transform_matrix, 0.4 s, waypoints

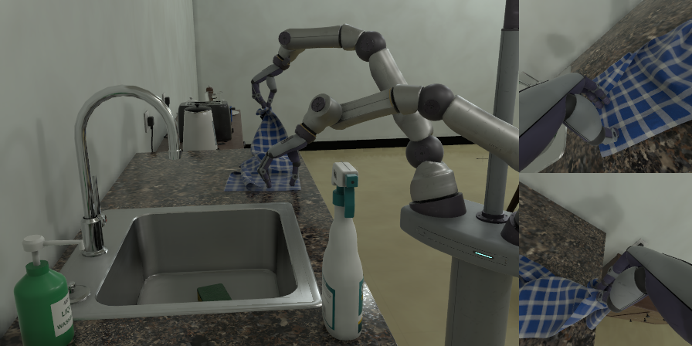R 231 -762 1091, 0 1 -100, 67 -75 -1, 0, tips 15 35 136, 22 50 136, 5 51 137, -12 52 134. L 439 -400 928, 4 -3 -100, -83 55 -5, 52, tips 16 -17 137, 26 -85 138, 6 -86 138, -15 -86 134. Camera 1336 766 1387, -55 -78 -28, -81 58 -3
right matrix: 0.746 0.666 -0.003 0.231 0.666 -0.746 0.006 -0.762 0.002 -0.007 -1.000 1.091; gripper: 0.000; thumb: 0.015 0.035 0.136; index: 0.022 0.050 0.136; middle: 0.005 0.051 0.137; ring: -0.012 0.052 0.134
left matrix: -0.555 -0.831 0.038 0.439 -0.832 0.554 -0.031 -0.400 0.004 -0.049 -0.999 0.928; gripper: 0.052; thumb: 0.016 -0.017 0.137; index: 0.026 -0.085 0.138; middle: 0.006 -0.086 0.138; ring: -0.015 -0.086 0.134

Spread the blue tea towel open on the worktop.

right matrix: 0.747 0.665 -0.003 0.231 0.665 -0.747 0.007 -0.762 0.002 -0.007 -1.000 1.091; thumb: 0.021 0.070 0.121; index: 0.021 0.031 0.126; middle: 0.005 0.042 0.131; ring: -0.012 0.053 0.133
left matrix: -0.555 -0.831 0.038 0.439 -0.832 0.555 -0.021 -0.398 -0.004 -0.044 -0.999 0.919; gripper: 0.057; thumb: 0.016 -0.012 0.138; index: 0.026 -0.084 0.138; middle: 0.005 -0.086 0.138
